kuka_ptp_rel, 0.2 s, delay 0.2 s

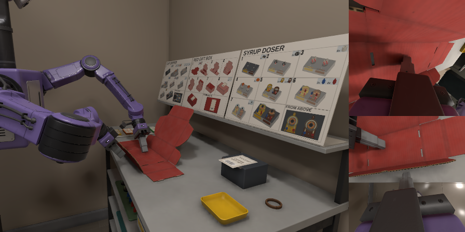R joints 72 49 87 138 -121 -92 113, 423 -74 911, 60 19 -78, 19 -98 -9, 0. L joints 118 12 28 88 14 -32 12, 550 36 876, 8 -55 -83, 10 -83 55, 0. Torso joints 750. Base. Camera 311 -922 1225, 37 91 -18, 93 -38 2

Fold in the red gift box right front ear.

R: PTP_REL {A1 0.98, A2 4.60, A3 1.03, A4 -3.96, A5 13.11, A6 6.70, A7 -13.64}
R: GRIP(0.2)
